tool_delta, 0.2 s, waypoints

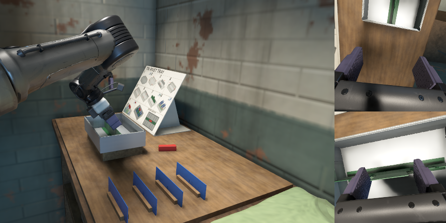R -199 289 926, 50 83 26, 46 0 -89, 80. L -289 194 1099, 16 94 -30, -88 0 -47, 94. Camera 1203, 1 26 97, 100 -3 0

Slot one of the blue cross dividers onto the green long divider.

R501500499501500499502 L500500500500499500500
